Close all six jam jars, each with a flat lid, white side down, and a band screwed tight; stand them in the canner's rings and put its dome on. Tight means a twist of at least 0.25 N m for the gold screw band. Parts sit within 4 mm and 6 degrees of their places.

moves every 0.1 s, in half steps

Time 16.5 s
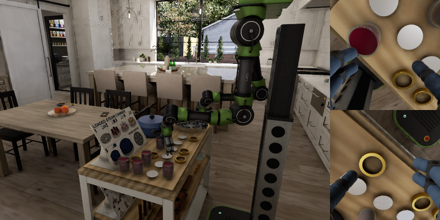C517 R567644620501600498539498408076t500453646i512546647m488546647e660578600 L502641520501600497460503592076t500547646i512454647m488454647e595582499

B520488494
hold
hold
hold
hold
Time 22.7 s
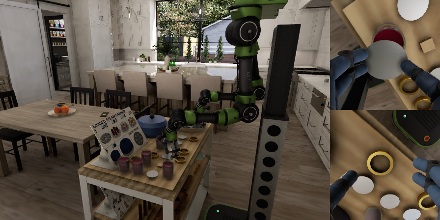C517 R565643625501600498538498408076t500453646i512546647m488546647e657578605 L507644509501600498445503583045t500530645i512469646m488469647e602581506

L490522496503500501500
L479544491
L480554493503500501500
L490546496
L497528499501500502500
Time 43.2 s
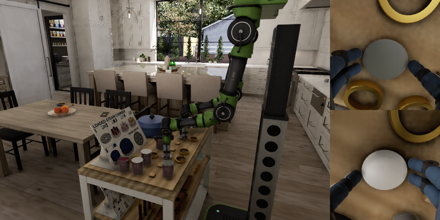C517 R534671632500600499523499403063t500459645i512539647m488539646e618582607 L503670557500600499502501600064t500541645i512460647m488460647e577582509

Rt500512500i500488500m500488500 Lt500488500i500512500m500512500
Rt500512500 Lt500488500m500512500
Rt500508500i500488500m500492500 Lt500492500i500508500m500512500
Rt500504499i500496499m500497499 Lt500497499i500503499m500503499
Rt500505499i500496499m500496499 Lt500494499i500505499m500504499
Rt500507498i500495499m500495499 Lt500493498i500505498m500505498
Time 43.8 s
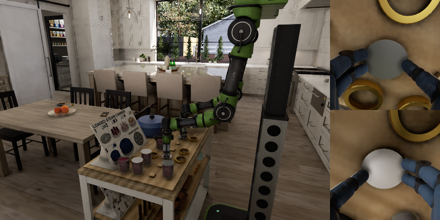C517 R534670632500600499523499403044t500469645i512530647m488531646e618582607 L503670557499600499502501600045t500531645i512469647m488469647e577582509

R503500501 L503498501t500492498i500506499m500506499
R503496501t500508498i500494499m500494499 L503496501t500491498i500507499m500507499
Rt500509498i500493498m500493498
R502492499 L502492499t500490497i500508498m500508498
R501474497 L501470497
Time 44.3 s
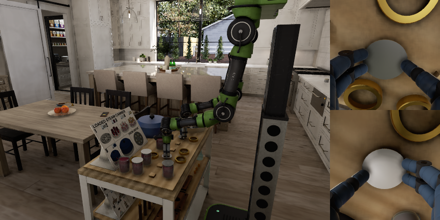C517 R534670632500600499523499403044t500469645i512531647m488531646e619582607 L503670557500600499502501600045t500531645i512469647m488469647e577582509

R500450496 L496444495
R491426489500498500500 L485418489500496500500
R484414481500494500500 L471408481500494500500
R467416466499490498500 L451412470500488500500
R454426454499486498500 L434426460499486498500
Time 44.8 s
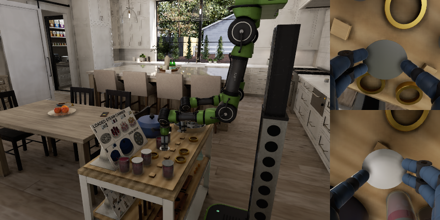C517 R531655629500600499526499403044t500469645i512531646m488531646e621582607 L498654554499600499499501600045t500530645i512469647m488468646e579582508

R441440444500484500500 L420444450499482498500
R436454437500482500500 L411458445499482498500
R432466433498480501500 L408470442498482501500
R429474430497480499500 L406478443498482501500
R428482428497482499500 L406486443498482501500
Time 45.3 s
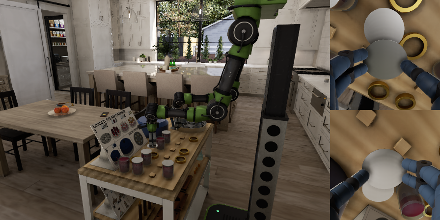C517 R518646617500600499538499407044t500469645i512531646m488531646e609580605 L481645544500600499487501599045t500530644i512469647m488468646e565580509

R428488428500484500500 L405492441498484501500
R428494428500484500500 L405496441498484501500
R428496428498486501500 L405496441498486501500
R428496428498486501500 L405496441498488501500
R431496431498488501500 L408496442498488501500
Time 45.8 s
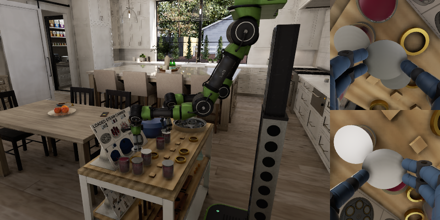C517 R500644600501600499550498413044t500469645i512531646m488531646e592574600 L457644530501600498474502597045t500530644i512469647m488468646e546573507

R439498440498488501500 L420496450499490503500
R454498454498492501500 L437496461501492502500
R474498472 L462496476
hold
L499496498
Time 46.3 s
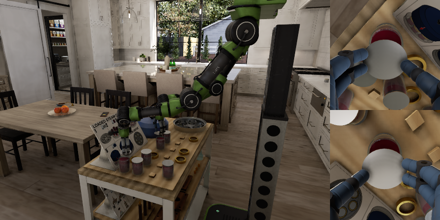C517 R490644590502600498555498416044t500469645i512531646m488531646e582568595 L443644522501600499469502595045t500530644i512469647m488468646e533565505

R503496501
L503496501498500501500
hold
hold
R510524504503498501500 L493524499503500501500
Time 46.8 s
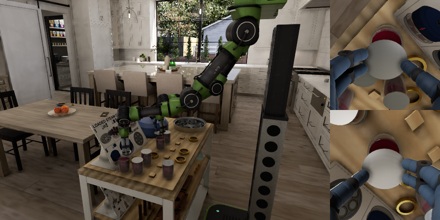C517 R490644590501600498555498416044t500469645i512531646m488531646e581568595 L443644522501600498469502595045t500530644i512469647m488468646e532565505

R521546509503498503500 L486546497
R521554509 L488552498503498501500
R513544506 L496542500
R505526502 L503524501
hold
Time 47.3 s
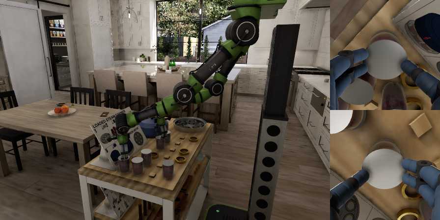C517 R492653591501600499555499417044t500469645i512531646m488531646e582569595 L441653521500600499468501595045t500530644i512469647m488468646e524558505

R503502501
hold
R503500501
Ri500492499 Lt500491499m500508499
R503498501t500502500i500498500m500498500 Lt500498500i500502500m500502500
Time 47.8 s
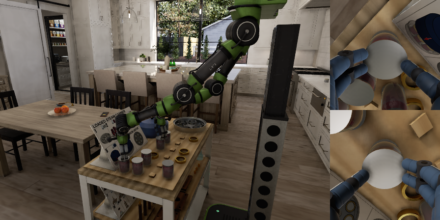C517 R492653591500600500555500417044t500469645i512531646m488531646e582568595 L441653521500600499468501595045t500530645i512469646m488468646e524557505

Rt500489501i500510501m500510501 L503498501t500511501i500490500m500490500
Rt500481500i500518500m500518500 Lt500519500i500482500m500483500
Rt500478500i500520500m500519500 Lt500522500i500480500m500481500
Rt500484499i500513499 Lt500517500i500487500m500488500
Rt500494500i500505500m500505500 Lt500506500i500495500
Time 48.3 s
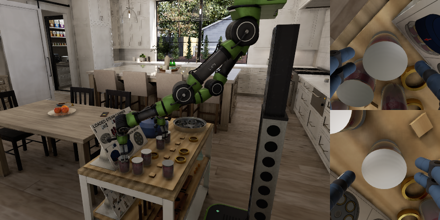C517 R492653591500600500555499417084t500448645i512550647m488549647e582569595 L440654521500600499468501595085t500552645i512450647m488451647e523557505

hold
R503494501t500501500 L505492502
R503478501t500501500 L505480502t500499500
R505462507500502500500 L509466505
R516454539500508500500 L524454523
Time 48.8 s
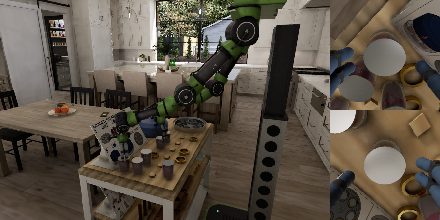C517 R492649592500600500555500416084t500449645i512550647m488550647e583569595 L441650522500600500468500595085t500552645i512450647m488450647e526559505

R530458574500516500500 L548452543
R540470609500522500500 L571464570500496500500
R547482628500526500500 L586478586500490500500
R549492638499530498500 L594490596499488498500
R549496638499532498500 L594496596499488498500
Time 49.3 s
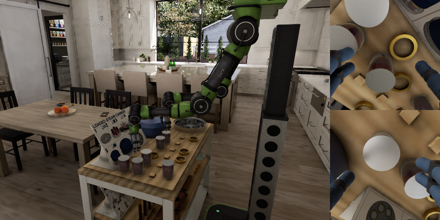C517 R501644617500600499538499408084t500449645i512550647m488550647e593575604 L457644538500600499463501593085t500552645i512450647m488450647e546573509

R549498638499532498500 L594500596497490499500
R546500637500532500500 L594504594500490500500
R547502634500532500500 L591508593500490500500
R545504628500530500500 L586514584500490500500
R540506605500526500500 L565520566500490500500
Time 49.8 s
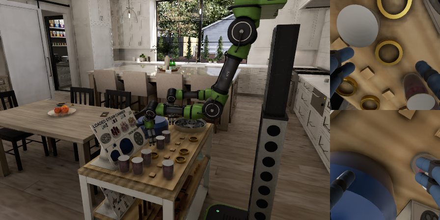C517 R510645644500600497517497402084t500449645i512550647m488550647e598577612 L475646556500600498457502590085t500552645i512450647m488450647e563579513

R529510579502520499500 L546526546500490500500
R517508543 L524520523
L512510508
hold
R502498499
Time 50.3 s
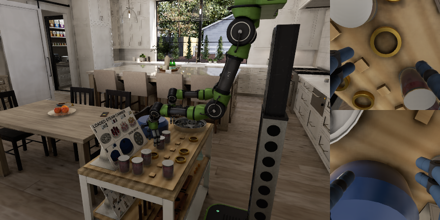C517 R514646654501600498508498400084t500449645i512550647m488550647e598576615 L481649562501600498453502588085t500552645i512450647m488450647e567580513

L502498499
L502502499
L500524500
L499552498
L499586498
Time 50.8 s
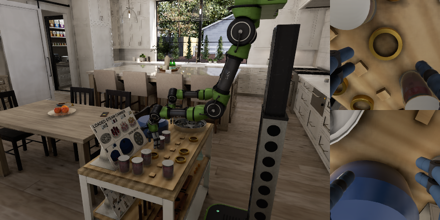C517 R514646654501600498509498400084t500449645i512550647m488550647e598576615 L481655562501600498453502588085t500552645i512450647m488450647e566580514

L499606498500498500500
L501600497
L503578497
L503546497
hold
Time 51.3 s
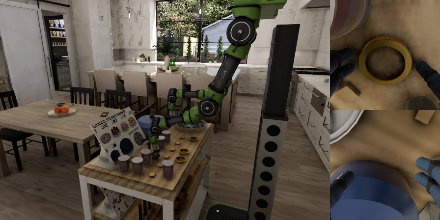C517 R514646654501600498509498400084t500449645i512550647m488550647e598577615 L480673562501600498452503588085t500552645i512450647m488450647e559577517

hold
hold
hold
Lt500495500i500504500m500504500
Lt500487500i500512500m500512500
Lm500512500
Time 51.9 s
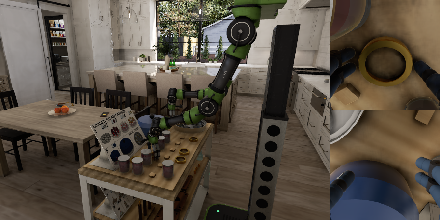C517 R514646654501600498509498400084t500449645i512550647m488550647e598577615 L480673562501600498452502588077t500547645i512454647m488454647e559577517

Lt500488500i500512500m500512500
Lt500496500i500502500m500503500
Lt500484498i500510499m500511499
Lt500472494i500519497m500520497
Lt500469492i500522496m500523496
L503494501t500469492i500525495m500526495
L503476501m500527495
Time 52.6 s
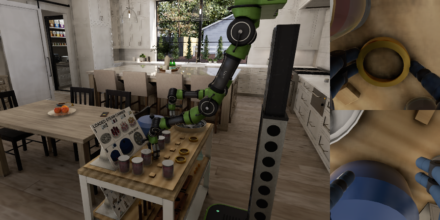C517 R514646654501600498509498400084t500449645i512550647m488550647e598577615 L480673562501600498452502588065t500540645i512459647m488458647e559577517

L502450499500496500500i500526495
L501420497500488500500
L500398494500478500500
L497388488500472500500
L494390479500468500500
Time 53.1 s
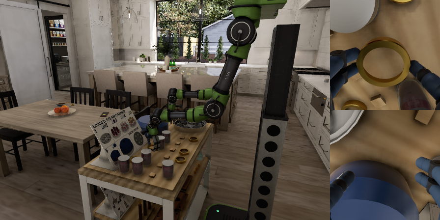C517 R514646654501600498509498400084t500449645i512550647m488550647e598577615 L480656561501600498443502582065t500540645i512459647m488458647e567580513

L486410460500464500500
L479434442499462498500
L472464429499460498500
L470484426500460500500
L472496431500462500500
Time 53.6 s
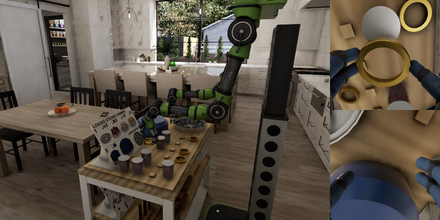C517 R514646654501600498509498400084t500449645i512550647m488550647e598576615 L476643551502600499424502565065t500540645i512459647m488458647e570581510

L479498442500468500500
L488498464498480501500
hold
L500498496
hold
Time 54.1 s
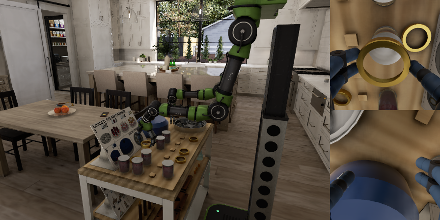C517 R514646654501600498509498400084t500449645i512550647m488550647e598576615 L472643542502600499413502550065t500540645i512459647m488458647e569581509

hold
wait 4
L501518497
L499536498
L497554499
L497558499
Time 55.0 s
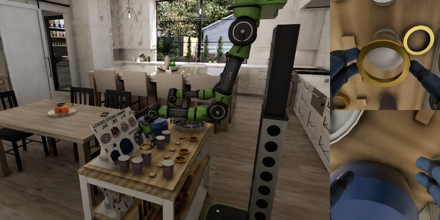C517 R514646654501600498509498400084t500449645i512550647m488550647e598576615 L472647541502600499414502550065t500540645i512459647m488458647e568580510

L499550498
L502536499
hold
hold
hold
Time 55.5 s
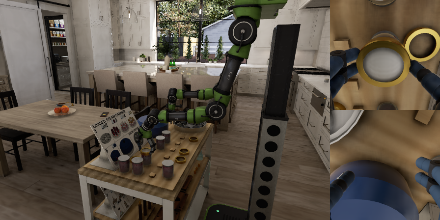C517 R514646654500600498509498400084t500449645i512550647m488550647e598576615 L471655541502600499414502550065t500540645i512459647m488458647e566580510

hold
hold
L504506500500530500500
L504508500500562500500
L507508501502596499500
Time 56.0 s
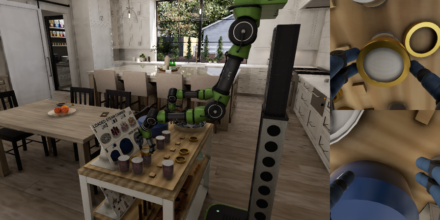C517 R514646654500600498509498400084t500449645i512550647m488550647e598576615 L471655542502600498427503568065t500540645i512459647m488458647e565580510

L507510501502618499500
L507510501502632499500
L508510503502638499500
L508508503502640499500
L508508503504640499500
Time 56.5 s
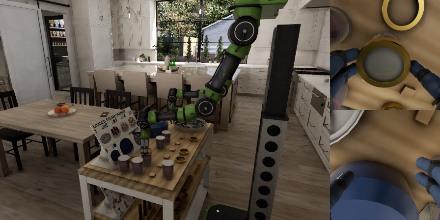C517 R514646654500600498509498400084t500449645i512550647m488550647e598576615 L471655542499600496507504600064t500540645i512459647m488458647e552575511

L509508501503640497500
L509508501501640497500
L509508501499640498500
L511508500499640496500
L510508498499640496500
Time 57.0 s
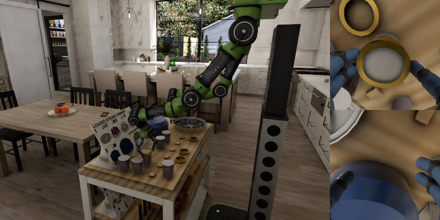C517 R514646654500600498509498400084t500449645i512550647m488550647e598576615 L472656542496600499594504533064t500540645i512459647m488458647e536566517

L510508498499640496500
L509508496499640496500
L509508496499642496500
L509508494499642498500
L509508494497640499500
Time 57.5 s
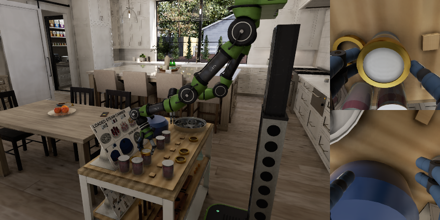C517 R514646654500600498509498400084t500449645i512550647m488550647e598576615 L472656542497600502581503441064t500540645i512459647m488459647e533563524

L507508495497640499500
L507508495497640499500
L505508496498640501500
L504508494498640501500
L505508496498640501500
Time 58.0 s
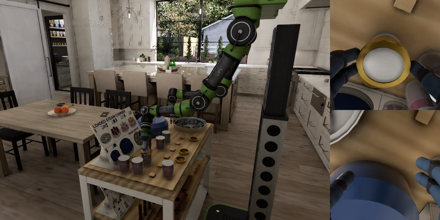C517 R514646654500600498509498400084t500449645i512550647m488550647e598576615 L472656541501600504478504403064t500540645i512459647m488459647e549572522

L503508497496640501500
L503508497497626503500
L503508497499606503500
L503508497499570503500
hold
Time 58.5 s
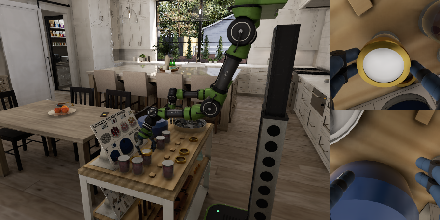C517 R514646654500600498509498400084t500449645i512550647m488550647e598576615 L472656541502600502416503445064t500540645i512459647m488459647e562578516

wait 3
L505506496t500483497i500514498m500515498
L504504499t500498500i500501500m500502500
L504500499t500501500i500499500m500499500
L503498501498496501500t500502500i500498500m500498500
L503496501500470500500t500503500i500497500m500497500
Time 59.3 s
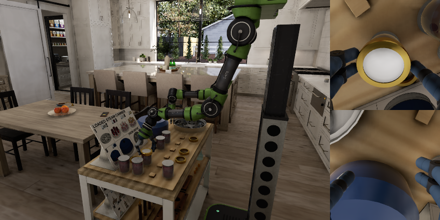C517 R514646654501600498509498400084t500449645i512550647m488550647e598577615 L472656541502600501414502449069t500543645i512457646m488456646e563578515

L503494503500438500500t500508500i500493500m500493500
L503494503500402500500t500510500i500493500m500492500
L503496503500380500500t500507501i500495500m500496500
L503496501500366500500t500503501
L502496499497362499500
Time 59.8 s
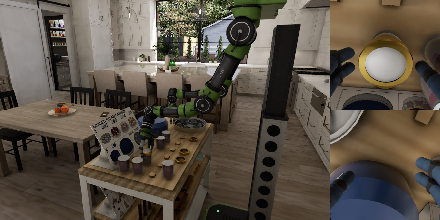C517 R514646654501600498509498400084t500449645i512550647m488550647e598577615 L472656542500600503469503405085t500552645i512450646m488450647e552574521

L501496497499362498500t500499500
L501496497499362496500
L504496499499362498500
L504496499499362498500
L506496498501362497500
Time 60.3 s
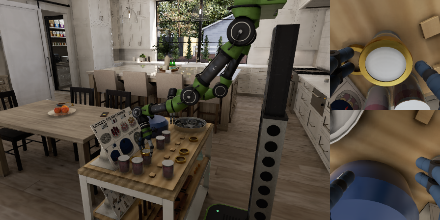C517 R514646654501600498509498400084t500449645i512550647m488550647e598577615 L472656542497600502559503420084t500551645i512450646m488450646e535564525

L504496499501360497500
L504496499503360497500
L504496499502360499500
L503496501502362499500
L503498501502362499500
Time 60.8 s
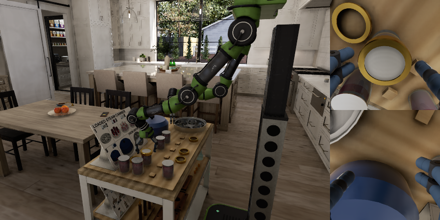C517 R514646654501600498509498400084t500449645i512550647m488550647e598577615 L472656542497600498597503523084t500551645i512450646m488450646e533564518

L503498501504362500500
L502498499503360501500
L503498501503360501500
L503498501503360501500
L503498501501360504500
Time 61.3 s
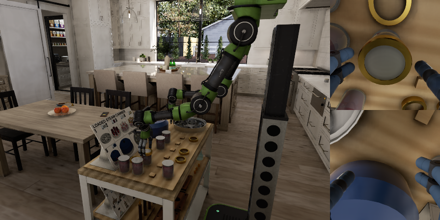C517 R514646654501600498509498400084t500449645i512550647m488550647e598577615 L472656542501600497527503596084t500551645i512450646m488450646e549574511

L500498500501362504500
L500498500501364504500
L500498500501368504500
L501498502501380504500
L498496501500398504500
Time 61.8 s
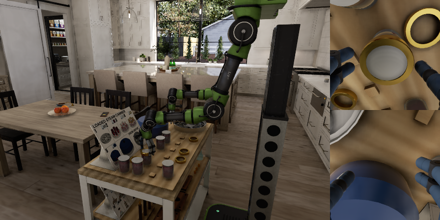C517 R514646654501600498509498400084t500449645i512550647m488550647e598576615 L472656542503600498432503573084t500551645i512450646m488450646e564579510

L499496503500432504500
hold
hold
hold
hold
